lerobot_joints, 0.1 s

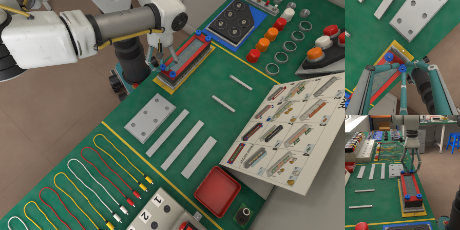R joints 115 18 -106 118 -79 73 64, 350 43 862, 0 0 -100, -85 -53 0, 21, tips 0 -16 200, 16 5 199, -13 12 199. Torso joints 253. Base. Camera 756 -139 1483, -31 17 -93, 50 87 -1
{"j1.pos": 115.4, "j2.pos": 18.4, "j3.pos": -105.8, "j4.pos": 118.3, "j5.pos": -79.0, "j6.pos": 73.5, "j7.pos": 63.9, "grip.pos": 12, "thumb_x.pos": 0.0, "thumb_y.pos": -16.1, "thumb_z.pos": 199.5, "index_x.pos": 15.6, "index_y.pos": 5.5, "index_z.pos": 199.2, "middle_x.pos": -12.8, "middle_y.pos": 12.1, "middle_z.pos": 199.3, "t1.pos": 253.5, "forward.pos": 0.0, "left.pos": 0.0, "turn_left.pos": 0.0}

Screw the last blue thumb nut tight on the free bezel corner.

{"j1.pos": 115.6, "j2.pos": 18.3, "j3.pos": -105.9, "j4.pos": 118.3, "j5.pos": -79.0, "j6.pos": 73.3, "j7.pos": 67.2, "grip.pos": 13, "thumb_x.pos": 0.0, "thumb_y.pos": -17.0, "thumb_z.pos": 199.5, "index_x.pos": 15.9, "index_y.pos": 7.9, "index_z.pos": 199.1, "middle_x.pos": -12.9, "middle_y.pos": 11.9, "middle_z.pos": 199.2, "t1.pos": 253.5, "forward.pos": 0.0, "left.pos": 0.2, "turn_left.pos": 0.0}
